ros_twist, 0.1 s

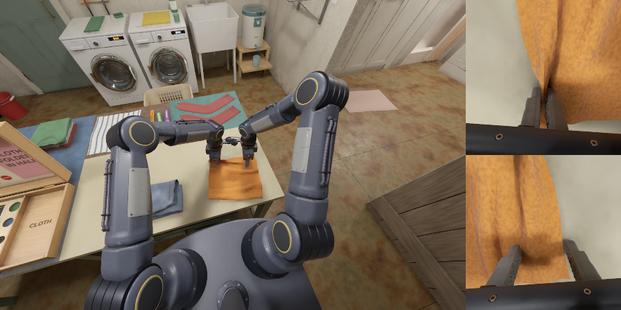R 468 -215 837, -3 1 -100, 97 -23 -3, 58. L 498 -71 835, -4 1 -100, -95 31 4, 7. Base. Head -16 56. Camera 42 -21 1556, 54 -16 -83, -28 -96 0

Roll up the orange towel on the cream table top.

right_twist: {linear: {x: -0.001, y: -0.001, z: -0.011}, angular: {x: 0.00, y: 0.00, z: 0.00}}
right_gripper: {position: 0.058}
left_twist: {linear: {x: 0.000, y: 0.000, z: 0.000}, angular: {x: 0.00, y: 0.00, z: 0.00}}
left_gripper: {position: 0.008}
cmd_vel: {linear: {x: 0.000, y: 0.000}, angular: {z: 0.00}}
head: {pan: 0.00, tilt: 0.00}
